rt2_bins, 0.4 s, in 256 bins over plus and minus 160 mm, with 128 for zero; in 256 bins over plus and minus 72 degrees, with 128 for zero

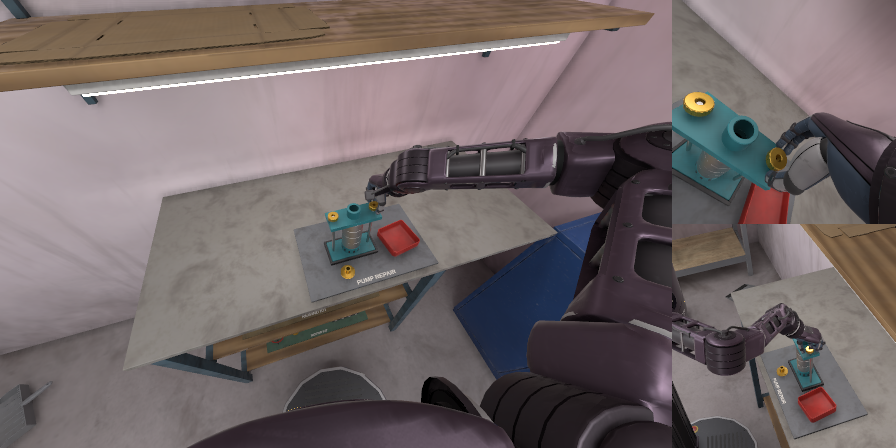R 512 -162 1093, -2 0 -100, 99 13 -2, 31, tips 14 17 104, 20 62 106, 5 61 105, -8 34 51, -18 33 46. Base. Head -7 52. Camera 126 -12 1518, 62 -7 -78, -12 -99 0

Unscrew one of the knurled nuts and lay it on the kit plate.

0 128 128 128 128 128 48 156 127 128 129 128 127 128 128 128 128 128 128 131 128 128 129 128 128 128 128 128
